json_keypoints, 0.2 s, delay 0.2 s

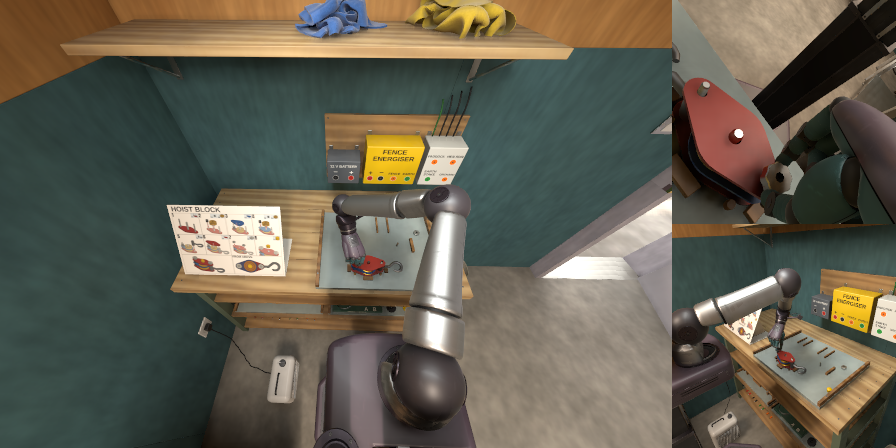R 464 90 91, -1 1 -100, -92 -40 1, 11, tips 15 28 124, 15 63 126, 7 45 63, -10 43 56, -22 42 50. Base. Camera 19 156 864, 63 2 -78, 3 -100 0
{"arm": {"points": [465.3, 88.9, 211.1, 478.5, 96.2, 91.0, 449.9, 83.7, 91.1], "thumb": [15.4, 27.6, 124.5], "index": [15.1, 62.9, 125.9], "middle": [6.6, 44.7, 62.8], "ring": [-10.0, 43.2, 55.8], "little": [-21.9, 41.8, 50.4]}, "base": [0.0, 0.0, 0.000]}

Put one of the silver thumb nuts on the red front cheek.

{"arm": {"points": [463.2, 89.0, 211.0, 472.7, 85.8, 91.0, 455.2, 95.4, 91.0], "thumb": [16.2, 42.1, 120.5], "index": [18.0, 48.5, 120.9], "middle": [6.5, 44.7, 62.7], "ring": [-10.1, 43.5, 55.7], "little": [-21.2, 41.0, 51.1]}, "base": [0.0, -0.1, 0.000]}
